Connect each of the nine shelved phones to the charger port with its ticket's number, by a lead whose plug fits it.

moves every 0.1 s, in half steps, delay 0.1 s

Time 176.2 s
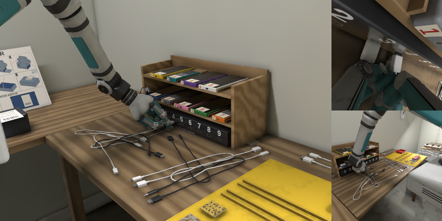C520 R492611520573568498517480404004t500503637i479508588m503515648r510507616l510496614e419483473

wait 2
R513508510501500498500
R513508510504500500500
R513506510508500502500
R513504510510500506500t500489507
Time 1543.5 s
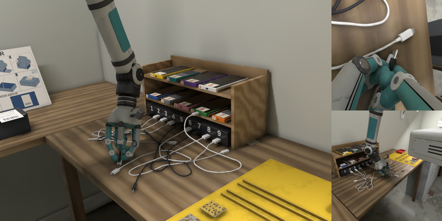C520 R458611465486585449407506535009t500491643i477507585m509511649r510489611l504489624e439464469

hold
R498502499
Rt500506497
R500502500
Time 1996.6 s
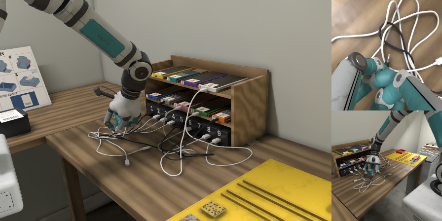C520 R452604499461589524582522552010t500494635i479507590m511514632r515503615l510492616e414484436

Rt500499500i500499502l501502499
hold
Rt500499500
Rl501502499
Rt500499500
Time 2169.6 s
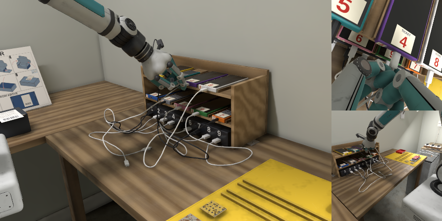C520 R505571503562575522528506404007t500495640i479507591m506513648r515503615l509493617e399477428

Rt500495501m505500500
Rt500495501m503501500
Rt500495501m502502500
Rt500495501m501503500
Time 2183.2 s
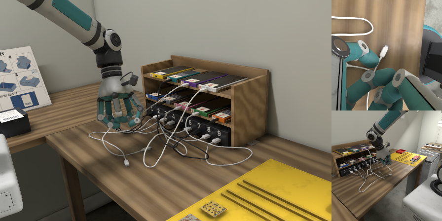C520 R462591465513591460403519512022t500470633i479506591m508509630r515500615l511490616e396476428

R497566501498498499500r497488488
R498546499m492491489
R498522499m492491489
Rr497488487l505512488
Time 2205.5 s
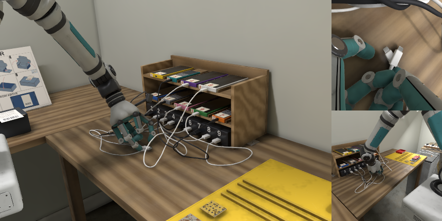C520 R472611483543584466425512435031t500458643i479507590m508512647r514502615l509492616e404485447

Rt500499501
Rt500499501
Rt500499501
Rt500498501
Rt500498501
Rt500498501
Rt500498502
Rt500511501
Rt500518503
Rt500518502
Rt500515501
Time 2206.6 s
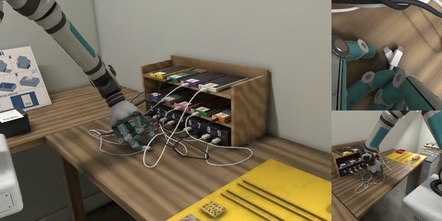C520 R472611483543584466425512435024t500469646i479507590m508512647r514502615l509492616e404485447

Rt500508500
hold
hold
Rt500501500
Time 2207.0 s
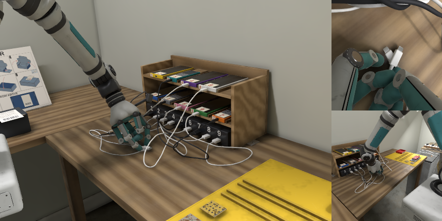C520 R472611483543584466425512435016t500480646i479507590m508512647r514502615l509492616e404485447

hold
hold
Rt500509500m499497500
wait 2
Rt500508496
Rt500510493
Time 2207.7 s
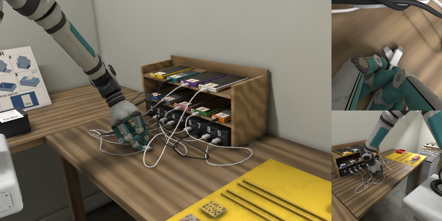C520 R472611483543584466425512435010t500488647i479507590m508510647r514502615l509492616e404485447

Rt500506494
Rt500502496
Rt500496499m499499499
Rt500491501m498499499
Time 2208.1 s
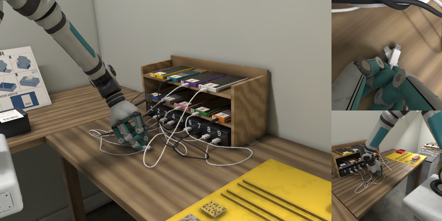C520 R472611483543584466425512435005t500495641i479507590m508510647r514502615l509492616e404485447

Rt500493500
Rt500502498m499500500
Rt500506498m501500500
R499498497497500501500t500507496r499496496l502504496
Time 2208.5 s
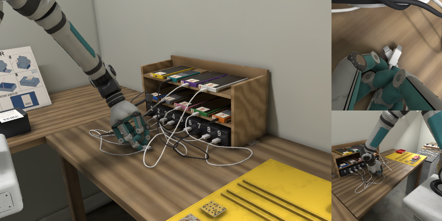C520 R472611483543584466425512435007t500490640i479507590m506510646r514502615l509492616e404485447

R501500498491500504500t500504498
R500502500486500508500
R500500500483500509500t500502498l502504496
R500500500483500509500t500500499r499496496
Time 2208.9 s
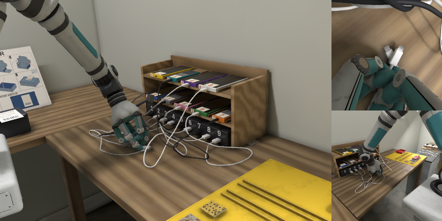C520 R472612483540583461425506434005t500495638i479507590m507510647r514502615l509491616e406486449

R498500499490500506500m499499500
Rt500501499
R499498497
Rt500501500
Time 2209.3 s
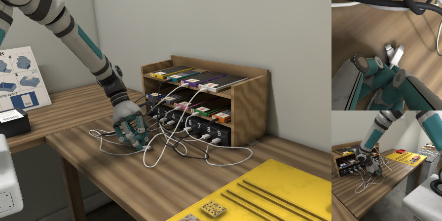C520 R472612483537581454425497434004t500495637i479507590m507510647r514502615l509491616e408489452

hold
hold
Rt500500501
hold
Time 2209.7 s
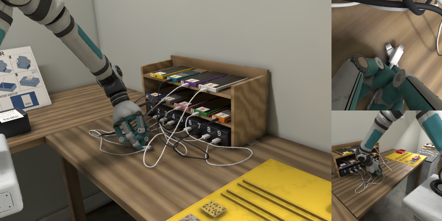C520 R472612483537581454425497434004t500496637i479507590m507509647r514502615l509492616e408489452

Rt500500501
Rt500503501m498497498
Rm498497499
Rt500503501m498497499
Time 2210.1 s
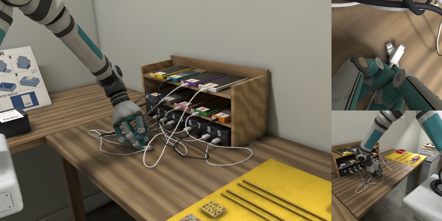C520 R472612483537581454425497434004t500495639i479507590m506509646r514502615l509492616e408489452

Rt500507496
Rm498496498
Rt500507496m498495497
Rt500506496
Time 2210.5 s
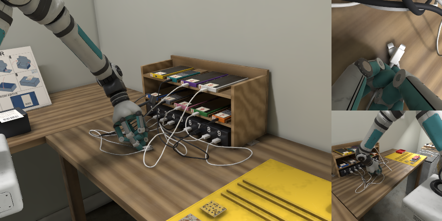C520 R472612483537581454425497434002t500497640i479507590m506509647r514502615l509492616e408489452

Rm499494497
Rt500505497l502504496
Rt500504497m500493497
Rt500503498
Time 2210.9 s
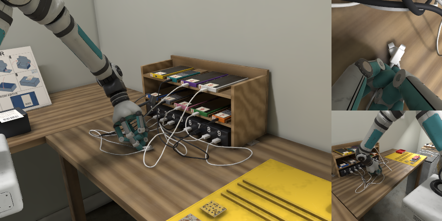C520 R472612483537581454425497434002t500497640i479507590m506509647r514503615l509492616e408489452

hold
Rt500503498
Rm498494497
hold
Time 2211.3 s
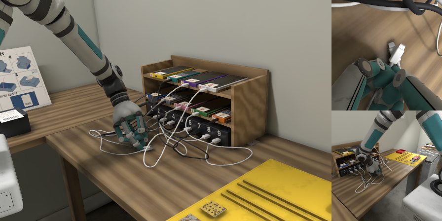C520 R472612483537581454425497434002t500497641i479507590m507508647r514503615l509492616e408489452

Rm497496497
Rt500497500m502502500
Rt500496501
Rt500496501m501502500
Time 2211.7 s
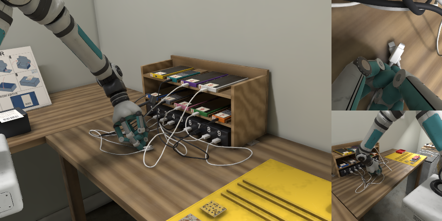C520 R472612483537581454425497434003t500495641i479507590m507508646r514503615l509492616e408489452

Rt500496501m501503500
Rt500496501
Rt500496501m501503500
Rt500496501
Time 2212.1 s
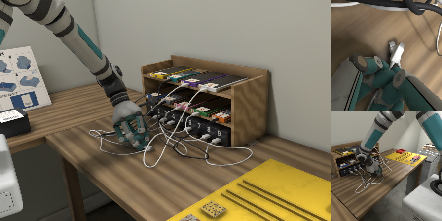C520 R472612483537581454425497434008t500491642i479507590m508510646r514503615l509492616e408489452

Rt500496501m501502500
Rt500496501m501502500
Rt500496501m501502500
Rt500496500m501502500
Rt500496500m502502500
Rt500496500m502503500
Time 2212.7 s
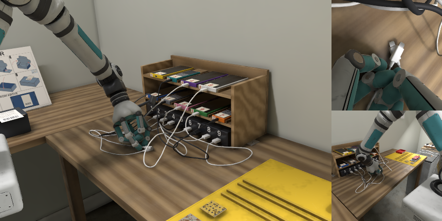C520 R472612483537581454425497434013t500486642i479507590m510513646r514503615l509492616e408489452

R499496497t500483501m502502501r497485486l506513484
R499492497t500483501m501502501r497485485
R499488497503500499500t500483500
R500486496509498496500t500486499r497485485
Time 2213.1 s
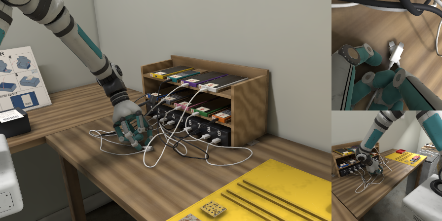C520 R472611483537581454425497434025t500472643i479507590m512516647r514502615l509492616e408488452

R498484495517496494500t500492498
R498484492523494492500t500497497
R499486493524494490500t500502497
R498490495520496493500t500503497
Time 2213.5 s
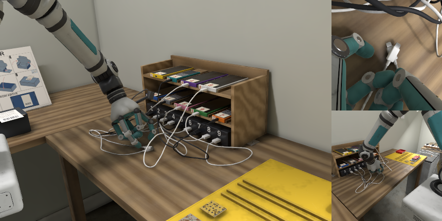C520 R472609483541584465427508432033t500460641i479507590m512516647r514502614l509492616e404484446

R498492495514496496500
Rt500501498
hold
hold
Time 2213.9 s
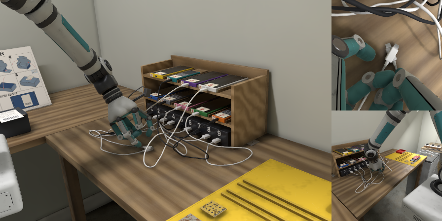C520 R472607482545586475429518432031t500463637i479507590m512516647r514502614l509492616e401481440

Rt500499500m505507500r497485491l507513490
Rt500501500r497485485l507513484
Rt500501500
hold
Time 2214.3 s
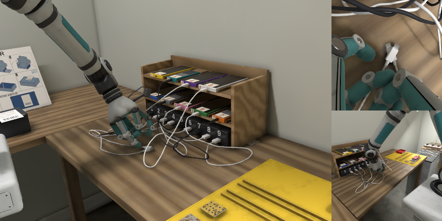C520 R472607482545586475429517432036t500463637i479507590m515521647r514502615l509492616e401481440

Rr497485484
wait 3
Rt500499500
hold
hold
Rt500501500m494492500
Rt500522498
Rt500522499
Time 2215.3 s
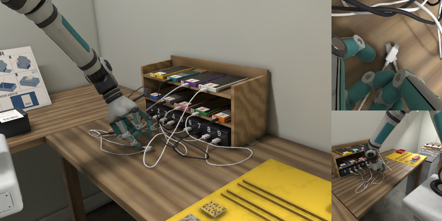C520 R472607482545586475429517432034t500464637i479507590m514520647r514502615l509492616e401481440

hold
Rt500505501
Rt500501502
hold
Rt500499502
hold
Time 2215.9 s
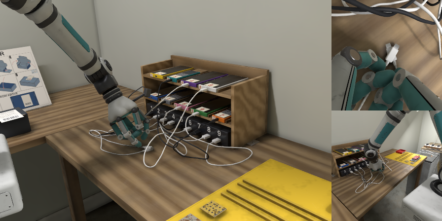C520 R472607482545586475429517432017t500483640i479507590m511515647r514502615l509492616e401481440

Rt500499502
hold
Rt500499501
Rt500488502
Rt500480502
Rt500479502
Rt500485501
hold
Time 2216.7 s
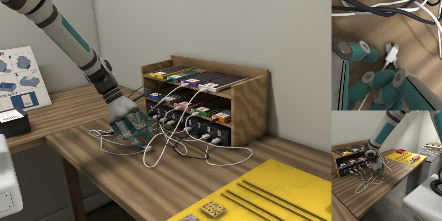C520 R472607482545586475429517432029t500465642i479507590m511515647r514502615l509492616e401481440

hold
Rt500498501
hold
Rt500498502
Rt500498502
Rt500497502
Rt500497501
hold
Rt500493500
Rt500516500
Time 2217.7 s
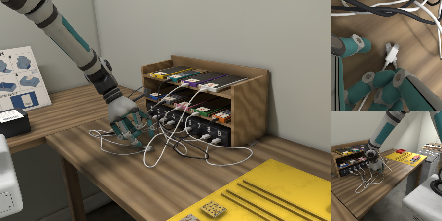C520 R472607482545586475429517432037t500453646i479507590m511515647r514502615l509492616e401481440

Rt500523501
Rt500523500
Rt500512499
hold
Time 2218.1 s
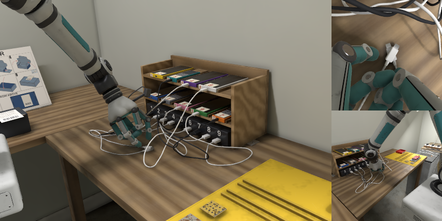C520 R472607482545586475429517432025t500471647i479507590m511515647r514502615l509492616e401481440

hold
Rt500501500
Rt500501500
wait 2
R501502498497506501500t500501499r499495496l502504496
R503504499493512501500
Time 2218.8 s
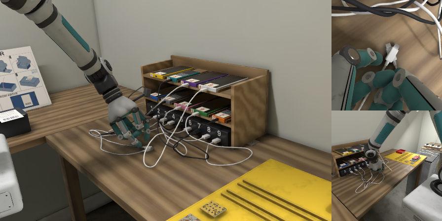C520 R472607482545586475429517432021t500477646i479507590m511515647r514502615l509492616e401481440

R506508501491518500500t500501499
R507510499490520501500t500501499r499496496l502504496
R506510497492514502500t500502499
R505510496
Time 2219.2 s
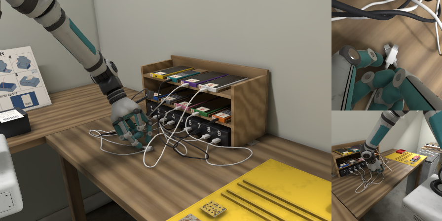C520 R473609482541584464421513440020t500478645i479507590m511515647r514502615l509492617e405484446

R502508497500502500500t500501499
R501504498t500501499
R499502497t500501499
R499500497
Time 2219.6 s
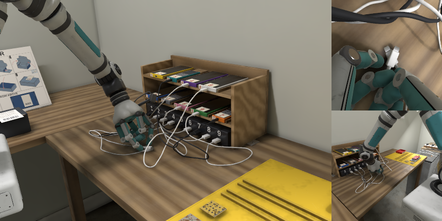C520 R473611482539584462419511442019t500480643i479507590m511515647r514502615l509492617e407486448

hold
Rm500499500
hold
hold
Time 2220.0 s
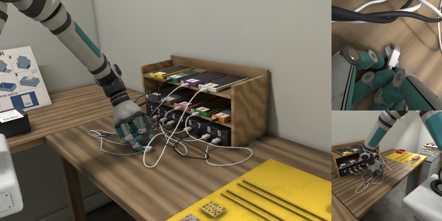C520 R473611482539584462419511442018t500480643i479507590m511515647r514502615l509492617e407486448

R502500497
hold
Rm500501500
hold
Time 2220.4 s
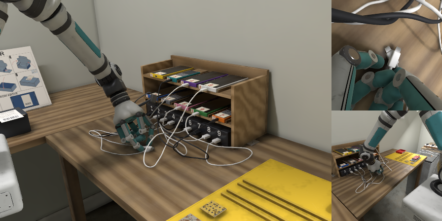C520 R474612482539584462419511442018t500480643i479507590m511514647r514502615l509492617e407486448

Rm500502500
Rm501503500
Rt500502502m498498500
Rm499498500
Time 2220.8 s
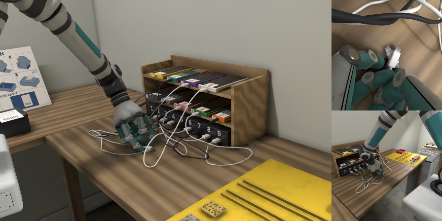C520 R474612482539584462419511442019t500481643i479507590m511516646r514502615l509492617e407486448

hold
Rt500502501m499497500
Rt500502501
Rt500502501m499498500
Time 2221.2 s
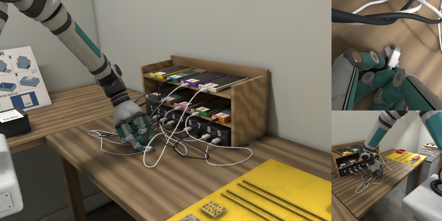C520 R474612482539584462419511442015t500483645i479507590m509513646r514502615l509492617e407486448

Rt500502501m498498500
Rt500502501
Rt500502501m498498500
Rt500502501
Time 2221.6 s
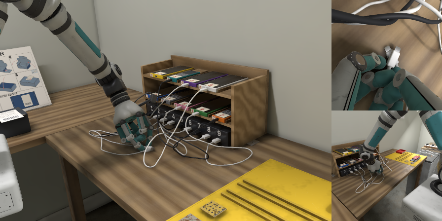C520 R474611482539584462419512442012t500485647i479507590m508511647r514502615l509492617e407486448

Rt500503500m499498500
Rt500506498m498498499
Rt500508496m498497499
Rt500508496
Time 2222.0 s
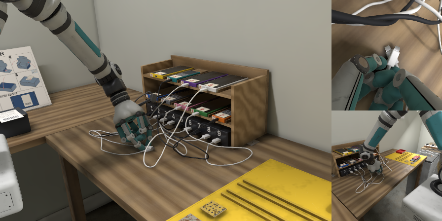C520 R474611482540584462419512442009t500487647i479507590m506509647r514502615l509492617e407486448

Rt500508496m498497499
Rt500508496
Rm499496498
Rt500508496m498495498
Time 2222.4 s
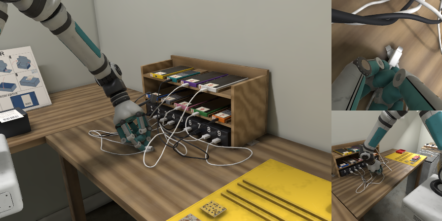C520 R474611482539584462419511442005t500493645i479507590m506509647r514502615l509492617e407486448

Rm498495497
Rm498494497
Rm499494497
hold
Rm500493497
hold
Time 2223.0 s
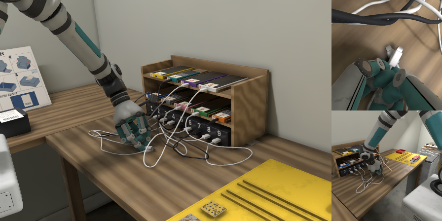C520 R474611482539584462419511442005t500493645i479507590m506509647r514502615l509492617e407486448

hold
hold
hold
R499498497
R499494497
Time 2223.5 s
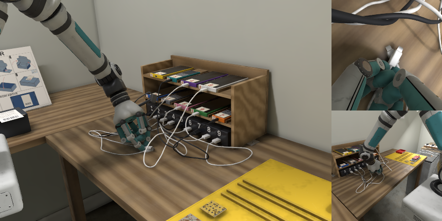C520 R474611482539584462419511442005t500493645i479507590m506509647r514502615l509492617e407486448

R496486495
R495480493
R497484494
R497494496
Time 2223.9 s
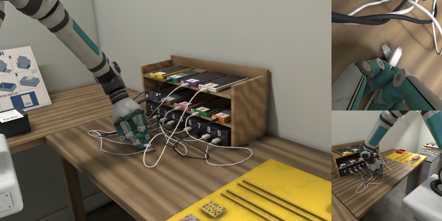C520 R473608481539584462419511442005t500493645i479507590m506509647r514502615l509492617e405485446

hold
hold
hold
hold
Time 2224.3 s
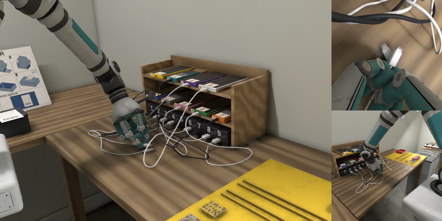C520 R473609481539584462419511442005t500493645i479507590m506509647r514502615l509492617e405485447

hold
R495490488502504497500
R490480476505508496500
R481466464507512492500
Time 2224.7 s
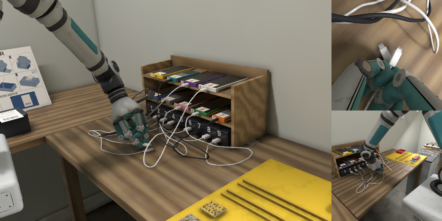C520 R472607480540583462418513444005t500493645i479507590m506509647r514502615l509492617e405484446

R471454461507512492500
R462442470502506492500
R455434482498498492500
R458432493494490494500
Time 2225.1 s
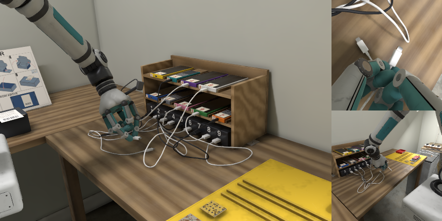C520 R466597473543582462416520449005t500493645i479507590m506509647r514502615l509492617e397478436

R468434505495484497500
R483438523497476498500
R495442534499468502500
R499444538498466503500
